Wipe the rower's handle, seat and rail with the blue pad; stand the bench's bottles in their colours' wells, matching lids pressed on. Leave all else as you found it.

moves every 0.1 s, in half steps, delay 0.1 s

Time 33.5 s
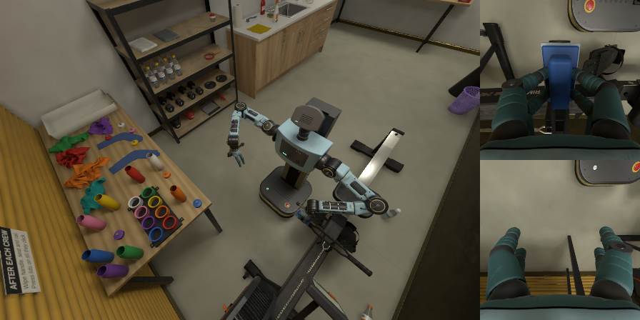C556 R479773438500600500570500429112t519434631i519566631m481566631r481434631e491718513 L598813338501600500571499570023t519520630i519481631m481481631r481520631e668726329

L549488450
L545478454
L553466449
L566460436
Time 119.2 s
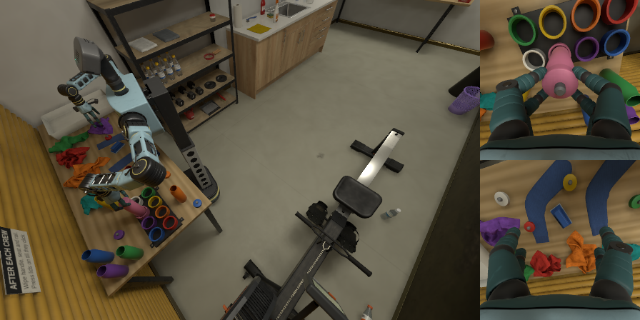C556 R244692474500600500553500415112t519434631i519566631m481566631r481434631e272637546 L337711332500600500554499416033t520524630i519475630m481476630r481524630e410633331

L503544503
L501534501
L501520501
hold
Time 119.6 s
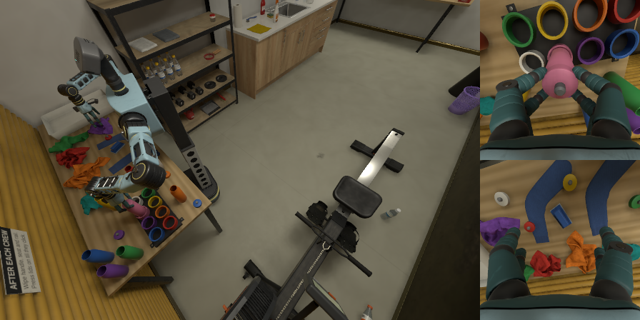C556 R245692475500600500553500415112t519434631i519566631m481566631r481434631e272637546 L337718332500600500554499416033t520524630i519475630m481476630r481524630e408636330

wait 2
L501500501t499478492i500534485m500532485r500468485
Lt499492498i500512497m500512497r500488497
Lt500501500i500499500m500499500r500501500
Lt500503500i500497500m500497500r500503500
L501500501t500504500i500496500m500496500r500504500
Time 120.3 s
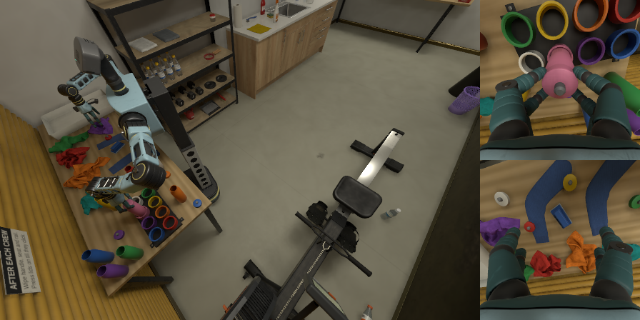C556 R245692475500600500553500415112t519434631i519566631m481566631r481434631e272637546 L337718332500600499554499416036t520526630i519473631m481475630r481525631e408637330

Lt499508500i500493500m500492500r500508500
Lt499508500i500492500m500491500r500509500
Lt498506501i500495501m500494501r500506501
Lt499501501i500499501m500498501r500502501
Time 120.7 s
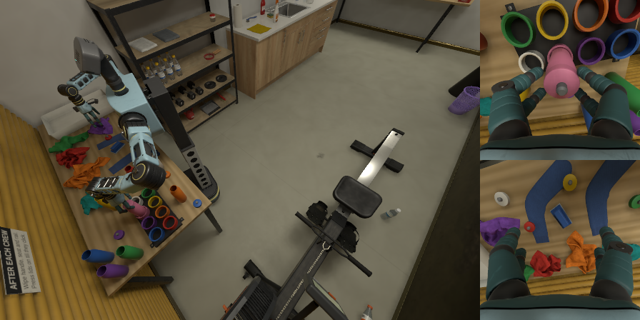C556 R244692474500600500553500415112t519434631i519566631m481566631r481434631e272637546 L337718332500600500554499416050t520533630i519467631m481468630r481532631e408637330

hold
R500500503t500504500i500496500m500496500r500504500 L501496501i500501500r500499500
R490510507t500512500i500488500m500488500r500512500 L501482501
R477526514t500512500 L501460501
R458546526t500511500i500489500m500489500r500511500 L497428503
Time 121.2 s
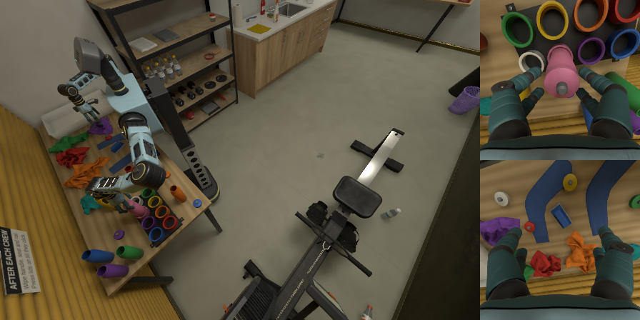C556 R244693475500600500553500415107t519439631i519562632m481562632r481438632e272637546 L337718332500600499554499416052t519534631i519466631m481466631r481534631e408636330

R439564539t500511500i500490500m500490500r500510500 L492402506
R424578549t500511500i500489500m500489500r500511500 L485388510
R416590554t500509500i500489500m500489500r500511500 L483386511
R410596557t500506500i500490500m500490500r500510500 L483400511
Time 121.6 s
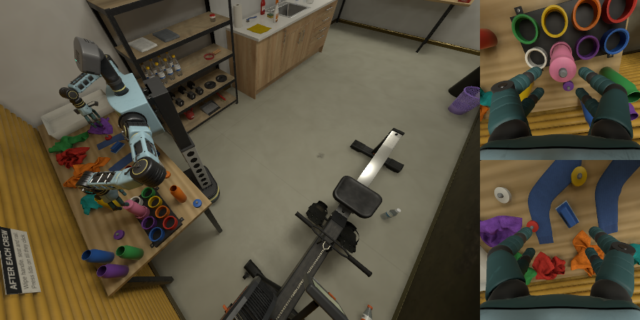C556 R236701479501600500553500415078t519454631i519548632m481548632r481452632e272638546 L335705333500600499554499416052t519534631i519466631m481466631r481534631e410632331

R408600556t500502500i500498500m500498500r500502500 L487422510
R411604553t500508499i500488499m500488499r500512499 L493450507
R416610552t500500499i500500499m500500499r500500499
R425618547t500499500
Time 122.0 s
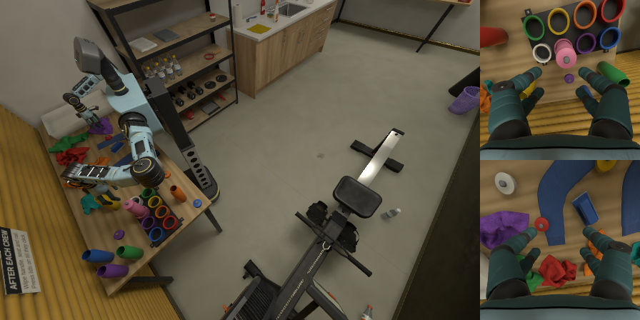C556 R223715487501600500553499415066t519459631i519541632m481541632r481459632e269642544 L333692334500600499554499416052t519534631i519466631m481466631r481534631e409633331

R434622542
R451622533i500503500r500497500
R465616524
R480598514
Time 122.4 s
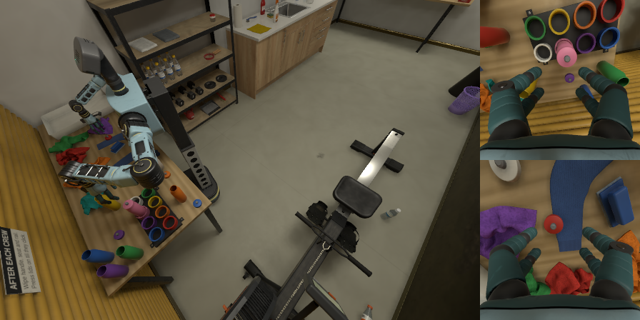C556 R210736494501600500553499415065t519459631i519540631m481540631r481460631e265651539 L333690335500600499554499416052t519534631i519466631m481466631r481534631e409633331

R492576506
R499548501
hold
hold
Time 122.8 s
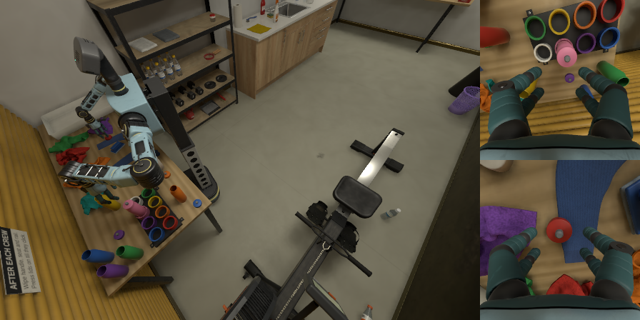C556 R207749496501600500553500415066t519459631i519541631m481541631r481459631e263658534 L333690335500600499554499416052t519534631i519466631m481466631r481534631e409633331

hold
hold
hold
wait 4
R501508501t500505499i500495500m500494500r500505500
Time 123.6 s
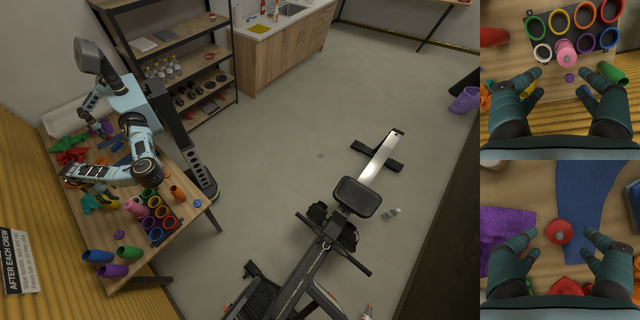C556 R207751496500600500553500415066t519459631i519541631m481541631r481459631e263659534 L333690335500600499554499416052t519534631i519466631m481466631r481534631e409634331

R500522500t500505499
R500538500t500505500i500495500r500505500
R500548500t500505500i500495500m500495500r500505500
R501546501t500505500i500495500m500495500r500505500
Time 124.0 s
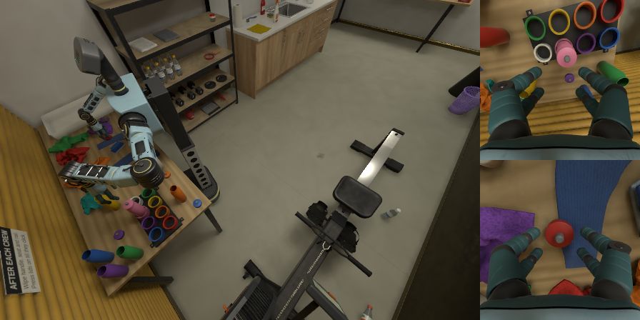C556 R207753496500600500553500415057t519464630i519537631m481536631r481463631e262660533 L333690335500600499554499416052t519534631i519466631m481466631r481534631e409634331

R501538501t500505500i500495500m500495500r500505500
Rt500505500i500495500m500495500r500505500
R501510501t500505500i500495500m500495500r500505500
R503504500t500504500i500495500m500496500r500505500
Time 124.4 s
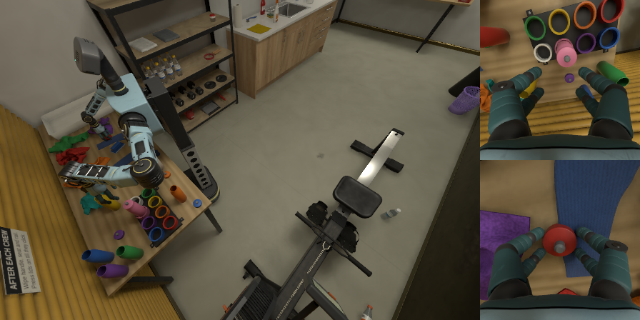C556 R207760496500600500553500415045t519470631i519531631m481530631r481469631e262664531 L333690335500600499554499416052t519534631i519466631m481466631r481534631e409634331

Rt500504500i500495500m500496500r500505500
Rt500499500i500495500m500501500r500505500
Rt500501500i500499500m500499500r500501500
Rt500512497i500482495m500481495r500518495
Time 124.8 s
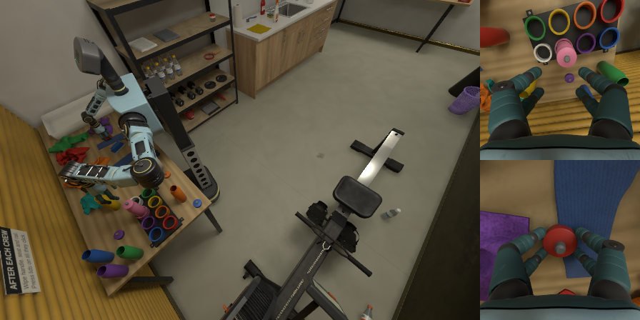C556 R207760496500600500553500415039t519472631i519528631m481529631r481472631e262664530 L333690335500600499554499416052t519534631i519466631m481466631r481534631e409634331

Rt500524492i500466486m500465486r500534486
R501496501t500530487i500456476m500456477r500544476
R501480501
R501460501t499527488r500541477
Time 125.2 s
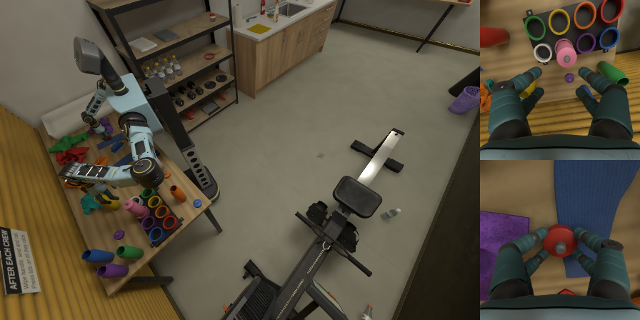C556 R207760496500600500553500415032t519476630i519525631m481525630r481475631e262664530 L333690335500600499554499416052t519534631i519466631m481466631r481534631e409634331

R500432500
R501414501
R501416501
R503430500
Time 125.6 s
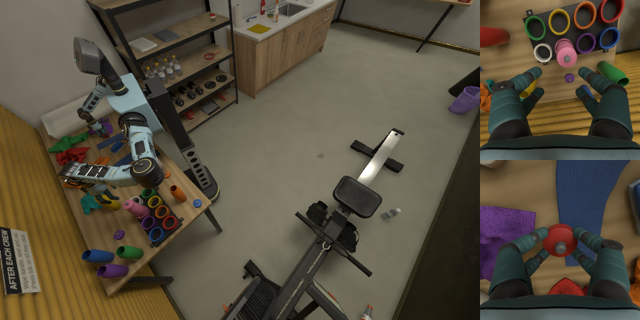C556 R207750496500600500553500415032t519476630i519525631m481525630r481476630e263660534 L333690335500600499554499416052t519534631i519466631m481466631r481534631e409634331

R503456500
hold
R500490500
hold
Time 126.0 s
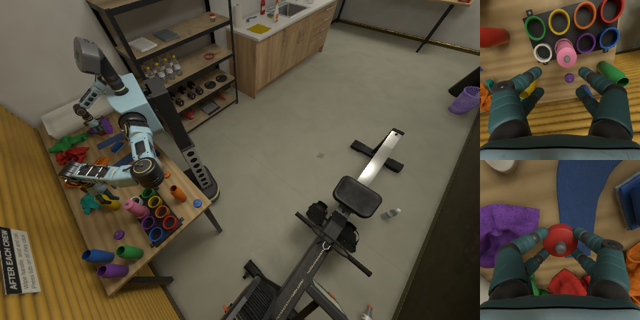C556 R207743496500600500553500415032t519476630i519525631m481525630r481476630e263655536 L333690335500600499554499416052t519534631i519466631m481466631r481534631e409634331

hold
hold
B499502503
B495508512
B490516525
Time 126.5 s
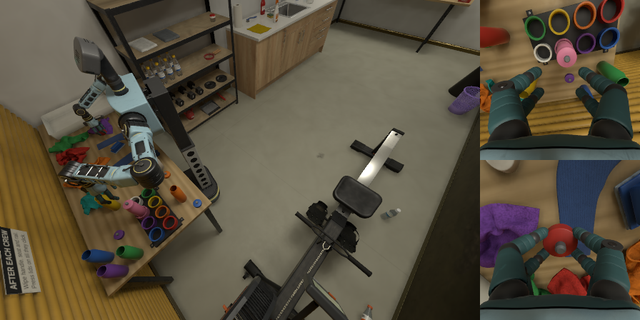C556 R207743496500600500554500416032t519476630i519525631m481525630r481476630e263655536 L333690335500600499554499416052t519534631i519466631m481466631r481534631e410634331

B484525538
B479533549
B475539559
B472543566
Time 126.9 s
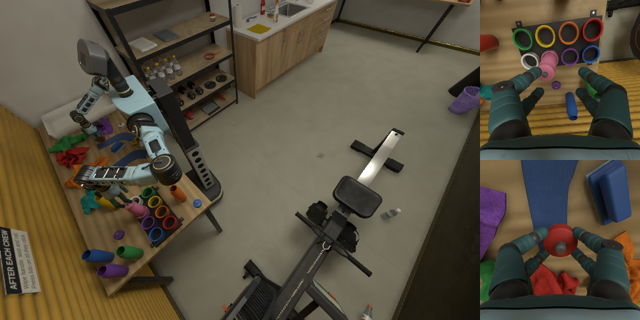C556 R213743475500600500562500422032t519476630i519525631m481525630r481476630e266655521 L356690328501600499563499422052t519534631i519466631m481466631r481534631e433633332

B470546571
B468548574
B467548575
B468547574
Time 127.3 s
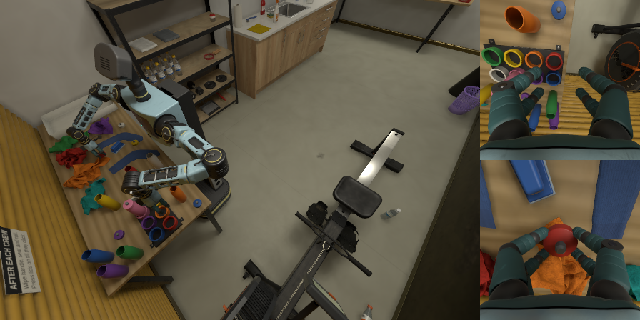C556 R233743434500600500577500437032t519476630i519525631m481525630r481476630e275655491 L404690321501600500577499437052t519534631i519466631m481466631r481534631e478633342

B470544569
B474540562
B478534553
B482527543
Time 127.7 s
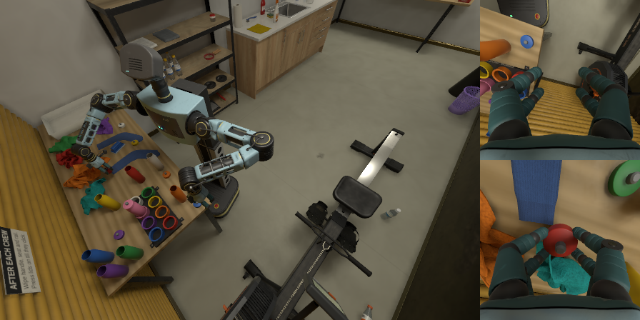C556 R258743404500600500588500452032t519476630i519525631m481525630r481476630e289655464 L447690324500600500588500452052t519534631i519466631m481466631r481534631e519633360

B487520530
B493512517
hold
hold
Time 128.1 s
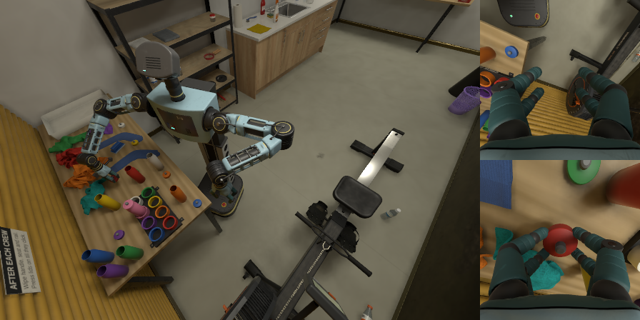C556 R277743387500600500593500463032t519476630i519525631m481525630r481476630e298656452 L474690330500600500593500463052t519534631i519466631m481466631r481534631e537634372

hold
hold
hold
hold
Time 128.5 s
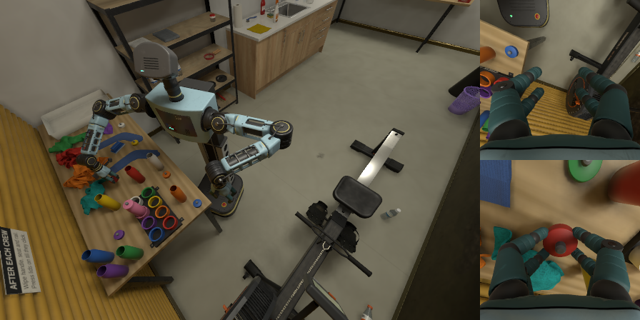C556 R276744386500600500593500463032t519476630i519525631m481525630r481476630e298655452 L472690330501600500593499463052t519534631i519466631m481466631r481534631e537634372

hold
hold
hold
R501482501
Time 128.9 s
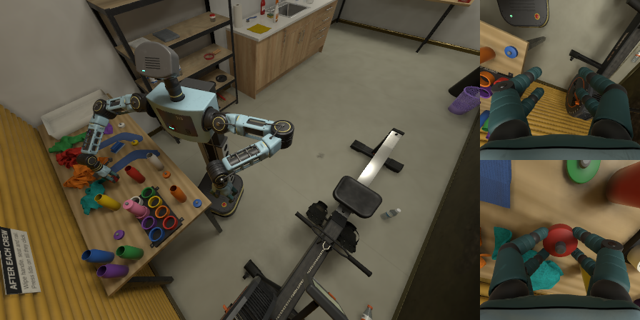C556 R276743387500600500593500463032t519476630i519525631m481525630r481476630e298655452 L473690330501600500593499463052t519534631i519466631m481466631r481534631e537634372

R503462503
R509436503t499526490i501458476m501458477r501541478
R516416504
R530400504
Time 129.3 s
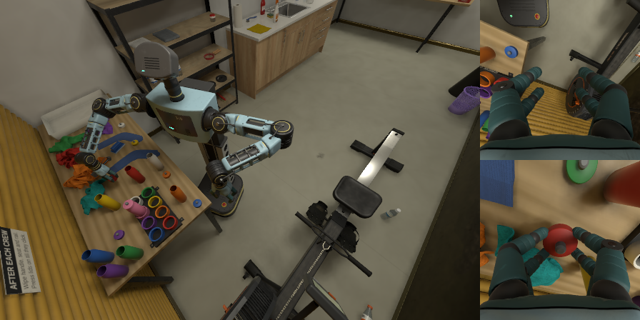C556 R276738387500600500593500463032t519476630i519525631m481525630r481476630e298653454 L473690330501600500593499463052t519534631i519466631m481466631r481534631e537634372

R548390505t499526489i501458476m501458477r501541477
R568394508
R588402511
R603416512
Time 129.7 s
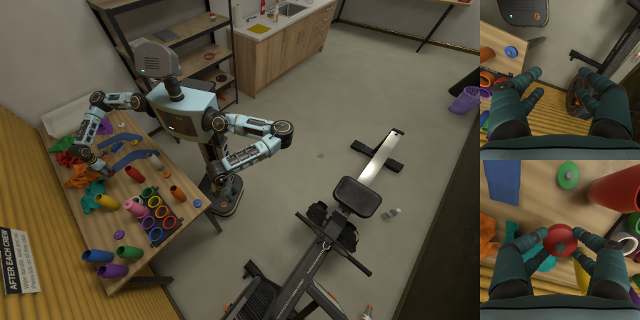C556 R283723387499600500593500463032t519476630i519525631m481525630r481476630e298645459 L473690330501600500593499463052t519534631i519466631m481466631r481534631e537634372

R612428512
R609442512
R599452511i501458476m501458477r501541478
R579464508i501458476m501458477r501541478
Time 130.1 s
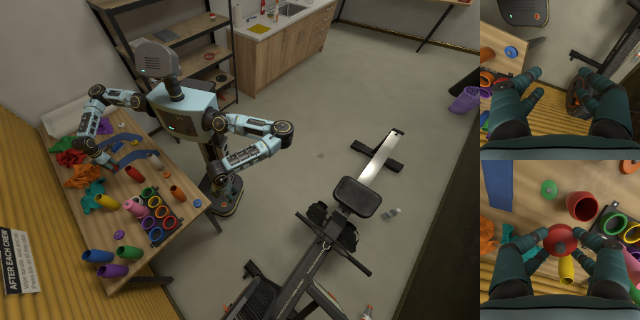C556 R299710388499600500593501463032t519476630i519525631m481525630r481476630e299640463 L473690330501600500593499463052t519534631i519466631m481466631r481534631e537634372

R558476507i501458476m501458476r501541477
R537488505i501458476m501458476r501541477
Ri501458476m501458477r501541478
Ri501458476m501458477r501541478
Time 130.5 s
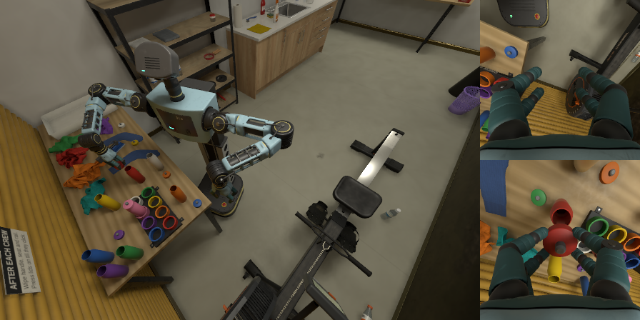C556 R309706389499600500593501463032t519476630i519525631m481525630r481476630e299638464 L473690330501600500593499463052t519534631i519466631m481466631r481534631e537634372

Ri501458476m501458477r501541478
Ri501458475m501458476r501541477
Ri501458475m501458476r501541477
Ri501458476m501458476r501541477
Ri501458476m501458476r501541477
Ri501458476m501458476r501541477
Ri501458476m501458476r502541477
R500502503i502458476m502458476r502541477
R501514510i502458476m502458476r502541477
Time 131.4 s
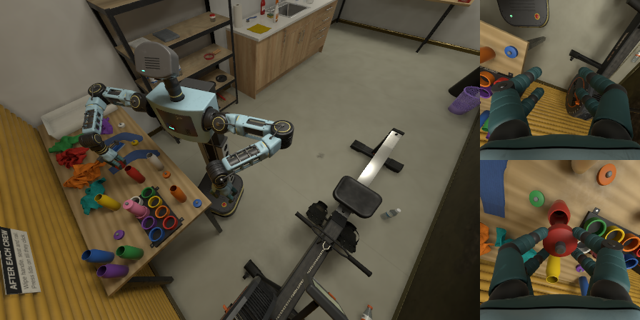C556 R310706389500600500593500463032t519476630i519525630m481525630r481475630e299638464 L473690330501600500593499463052t519534631i519466631m481466631r481534631e537634372

R504532518i502458476m502458476r502541477
R506544523i502458476m502458476r502541477
R506552523t499526490i502458476m502458476r502541477
R504550518i502458476m502458476r502541477
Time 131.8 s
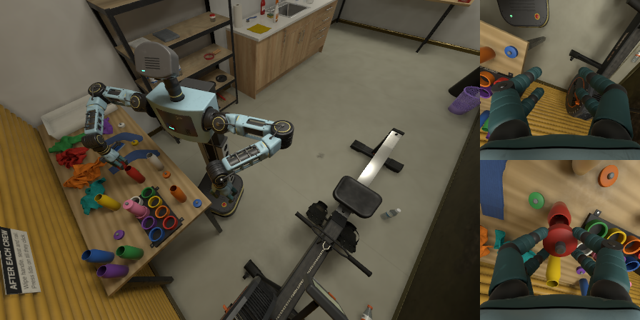C556 R310709391500600500593500463032t519476630i519525630m481525630r481475630e299638465 L473690330501600500593499463052t519534631i519466631m481466631r481534631e537634372

R502546513i502458476m502458476r502541477
R501542507i502458476m502458476r502541477
R501538504i502458476m502458476r502541477
R503536503i502458476m502458476r502541477
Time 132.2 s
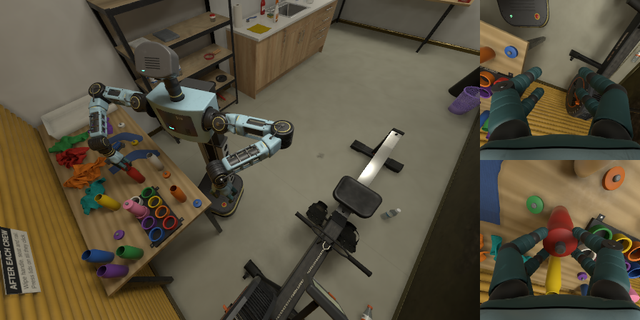C556 R311717393500600500593500463032t519476630i519525630m481525630r481475630e299639465 L473690330501600500593499463052t519534631i519466631m481466631r481534631e537634372

R503534503i502458476m502458476r502541477
R501532501i502458476m502458476r502541477
R500530503i502458476m502458476r502541477
R500528503i502458476m502459477r502541477
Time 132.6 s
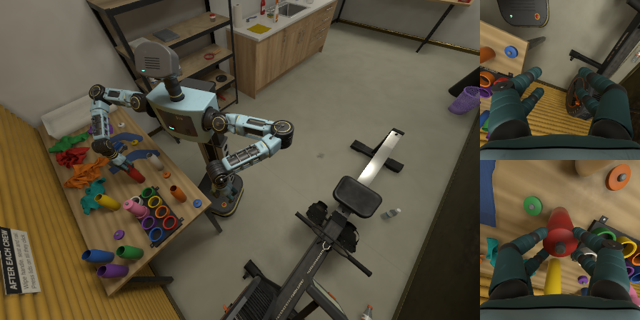C556 R311722393500600500593500463032t519476630i519525630m481525630r481475630e299640464 L473690330500600500593499463052t519534631i519466631m481466631r481534631e537634372

Rt499527488i500459477m500459478
hold
R499526501
hold
hold
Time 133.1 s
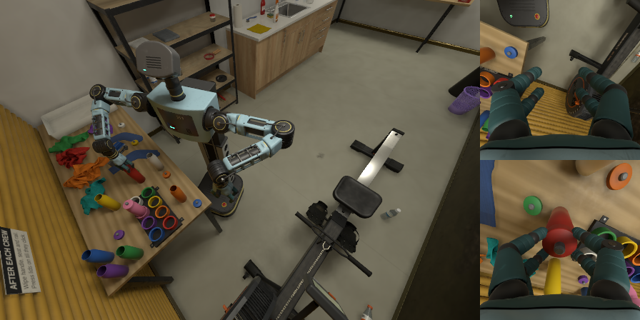C556 R311723393499600499593500463033t519475629i519524630m481524630r481475630e299641464 L474690331500600500593500463052t519534631i519466631m481466631r481534631e537634372

R499506501
R501484499
R508450491
R520416480
R541396462
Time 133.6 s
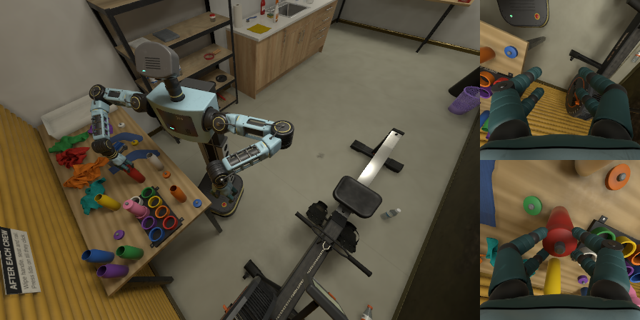C556 R311721393500600500593500463032t519476629i519524630m481524630r481475630e299640464 L473690330501600500593499463052t519534631i519466631m481466631r481534631e537634372

R565398443
R581416423
R591436407e491586376
R598456397e502586353
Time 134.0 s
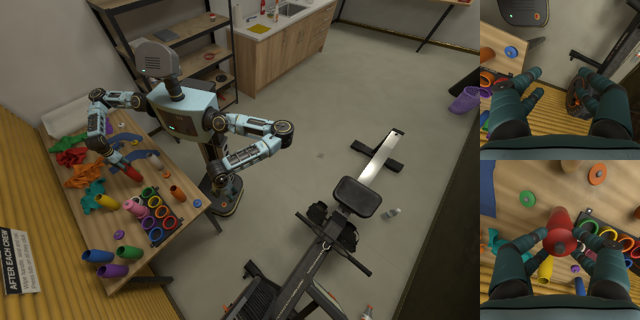C556 R319706385500600500593500463032t519476629i519524630m481524630r481475630e298645458 L473690330501600500593499463052t519534631i519466631m481466631r481534631e537634372

R602472393
R605482393
R608488393e541544344
R608492393e550520350
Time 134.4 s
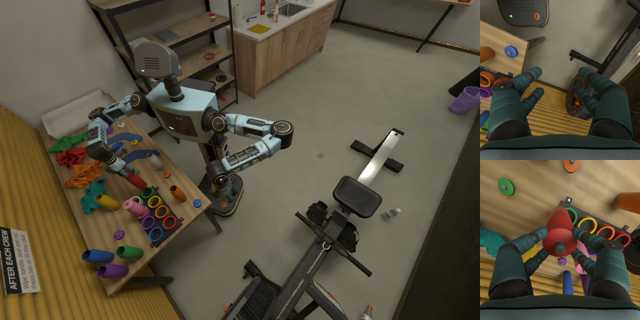C556 R334700368500600501593500463032t519476629i519524630m481524630r481475630e299658434 L473690330501600500593499463052t519534631i519466631m481466631r481534631e537633372

R608494393e556498358
R605494393e564486367
R605494393e574484374
R604494395
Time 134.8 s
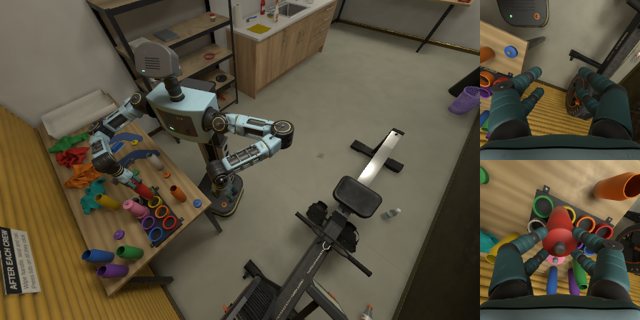C556 R351699351500600501593501463032t519476629i519524630m481524630r481475630e307660411 L473690330501600500593499463052t519534631i519466631m481466631r481534631e537633372

R604496395
R604498395
R604502395
R597508402
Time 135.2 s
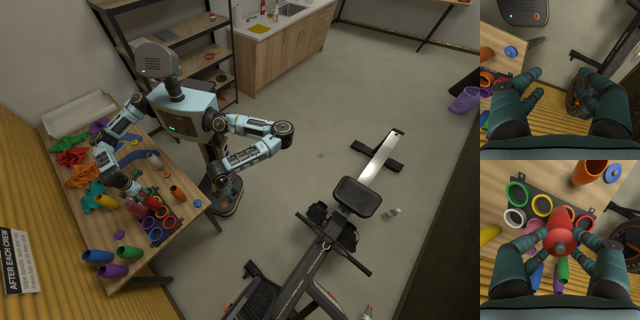C556 R368699333500600501593501463032t519476629i519524630m481524630r481475630e322658392 L473690330501600500593499463052t519534631i519466631m481466631r481534631e537634372

R587512412
R565520434
R544524456
R522520477
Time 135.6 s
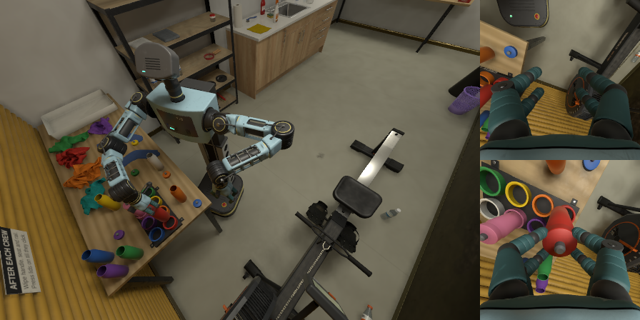C556 R382701318499600502593501463032t519476629i519524630m481524630r481475630e340656381 L473690330501600500593499463052t519534631i519466631m481466631r481534631e537634372

hold
hold
hold
hold
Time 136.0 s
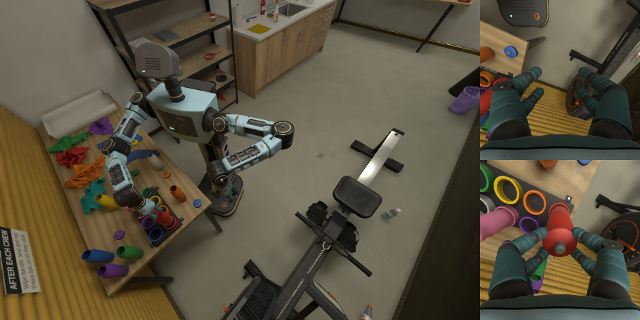C556 R385703315500600501593501463032t519476629i519524630m481524630r481475630e344656379 L473690330501600500593499463052t519534631i519466631m481466631r481534631e537634372

hold
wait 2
R496498504
hold
R496498504
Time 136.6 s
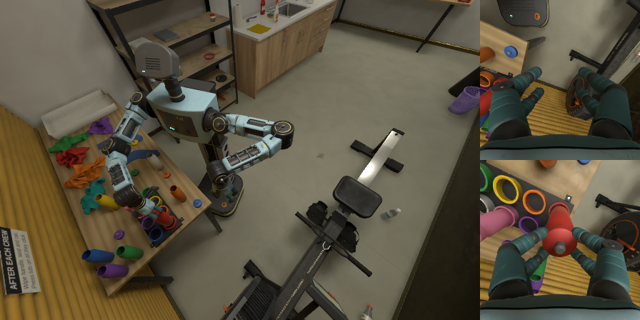C556 R385703315500600500593500463032t519476629i519524630m481524630r481475630e344656379 L473690330500600500593499463052t519534631i519466631m481466631r481534631e537634372

hold
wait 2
R497512503
R496528504
R496542504
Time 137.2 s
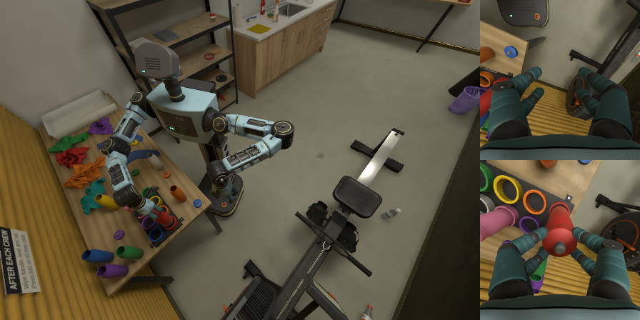C556 R385703315500600500593500463032t519476629i519524630m481524630r481475630e343656379 L473690330500600500593499463052t519534631i519466631m481466631r481534631e537634372

R496552504
R499554504
R499552504
R499542504
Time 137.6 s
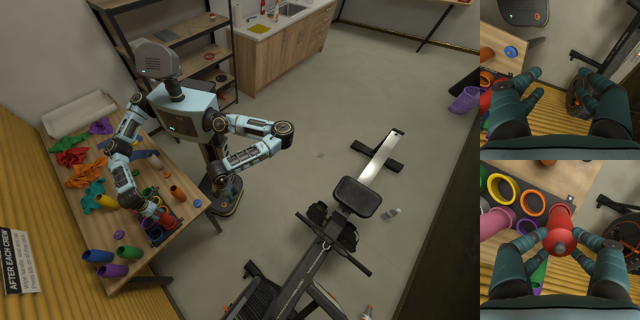C556 R384711315500600500593500463032t519476629i519524630m481524630r481475630e344660380 L473690330500600500593499463052t519534631i519466631m481466631r481534631e537634372

R499532504
R499520504
hold
hold
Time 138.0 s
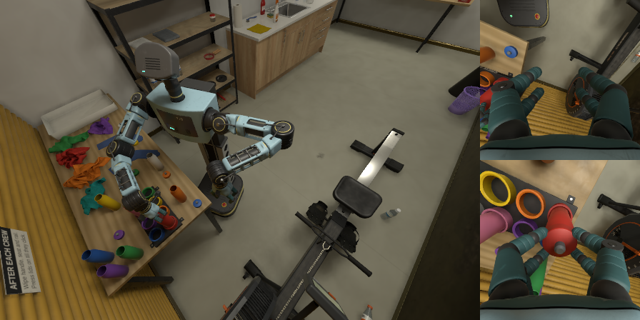C556 R385717315500600500593500463032t519476629i519524630m481524630r481475630e344662381 L473690330500600500593499463052t519534631i519466631m481466631r481534631e537634372

hold
hold
R499502501t500514496i500477492m500478492r500523492
R499500501t500501500i500499500m500501500r500501500
R499498501t500498500i500502500m500502500r500498500
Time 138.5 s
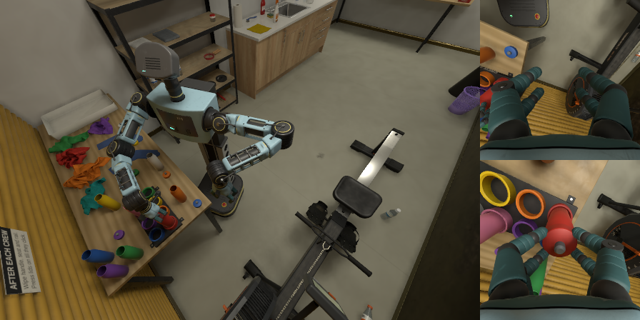C556 R385717316500600500593500463033t520475630i519525630m481525630r481474631e344662381 L473690330500600500593499463052t519534631i519466631m481466631r481534631e537634372

R499494501t500496500i500503500m500504500r500496500
R499480501t499489500i500510500m500510500r500489500
R500462503t499483501i500516500m500516500r500484500
R499440504t499487501i500514500m500513501r500487500e493468493
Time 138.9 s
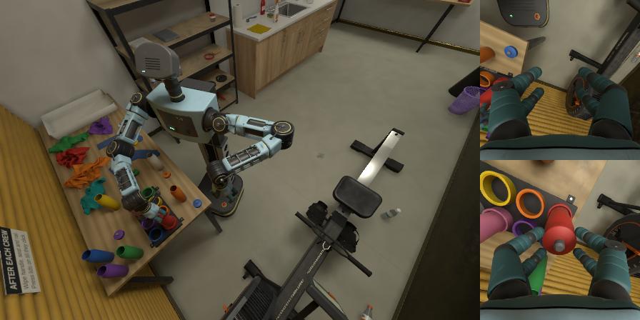C556 R385716315500600500593500463047t519468630i519531631m481532630r481467631e344662381 L473690330500600500593499463052t519534631i519466631m481466631r481534631e537634372

R499426504t500494501i500507500m500507501r500494500
R499428504
R499440504t500501500
R500462503
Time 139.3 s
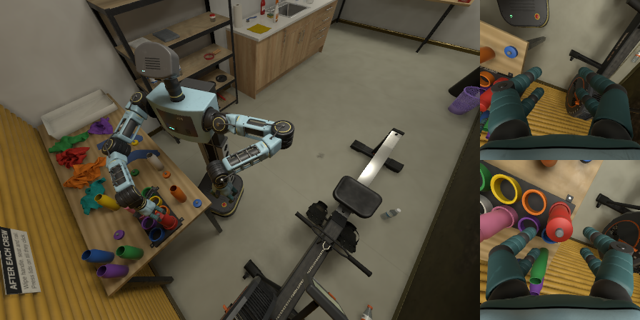C556 R385705315500600500593500463067t519458631i519541631m481541631r481458631e343657380 L473690330500600500593499463052t519534631i519466631m481466631r481534631e537633372

hold
hold
hold
R497498503
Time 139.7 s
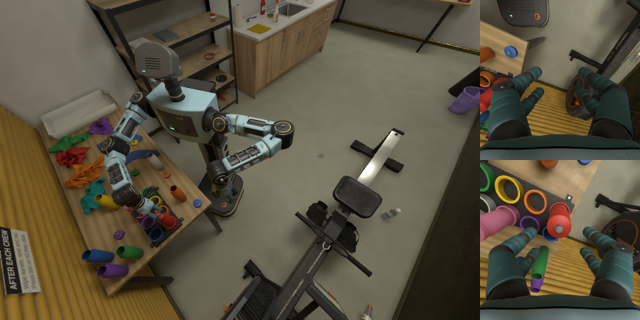C556 R385702315500600500593500463066t519459631i519541631m481541631r481458631e343655379 L473690330500600500593499463052t519534631i519466631m481466631r481534631e537633372

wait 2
B500499496
B501496489
B501493480
B502491472
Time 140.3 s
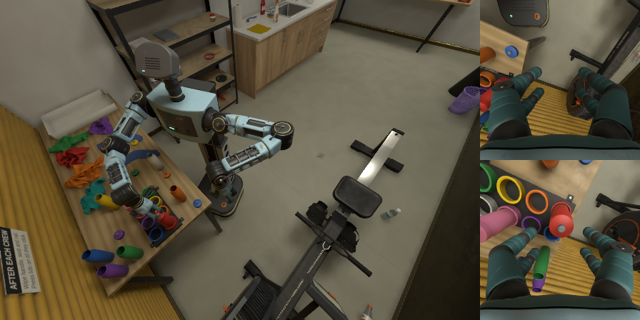C556 R383702316500600500592500462066t519459631i519541631m481541631r481458631e341655381 L472690329500600500593500462052t519534631i519466631m481466631r481534631e535633371

B502489464
B503486457
B503484450
B503482444
